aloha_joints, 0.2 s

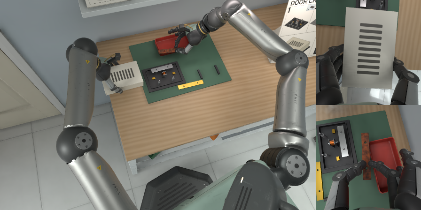R joints 101 47 -93 70 -69 25 139, 696 -268 79, 26 49 -83, 93 -35 9, 3, tips 0 -14 143, 23 78 145, 0 7 144, -23 77 145. L joints 111 9 -118 48 -69 55 125, 673 55 98, -10 -43 -90, -98 21 1, 99, tips 0 59 145, 23 -57 146, 0 -57 146, -23 -57 146. Torso joints 526. Base. Camera 215 187 967, 29 -24 -93, -50 -86 7
[1.942, 0.165, -2.066, 0.846, -1.211, 0.958, 2.176, 0.78, 0.000, 0.059, 0.145, 0.023, -0.057, 0.146, 0.000, -0.057, 0.146, -0.023, -0.057, 0.146, 1.756, 0.823, -1.623, 1.217, -1.197, 0.444, 2.421, 0.02, 0.000, -0.014, 0.143, 0.023, 0.078, 0.145, 0.000, 0.007, 0.144, -0.023, 0.077, 0.145, 0.526, 0.000, 0.000, 0.000]

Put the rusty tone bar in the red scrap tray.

[1.942, 0.166, -2.066, 0.846, -1.212, 0.959, 2.175, 0.67, 0.000, 0.022, 0.143, 0.023, -0.034, 0.146, 0.000, -0.032, 0.146, -0.023, -0.032, 0.146, 1.753, 0.773, -1.652, 1.066, -1.180, 0.449, 2.356, 0.00, 0.000, 0.007, 0.132, 0.023, 0.077, 0.145, 0.000, -0.022, 0.124, -0.023, 0.077, 0.145, 0.526, 0.000, 0.000, 0.000]
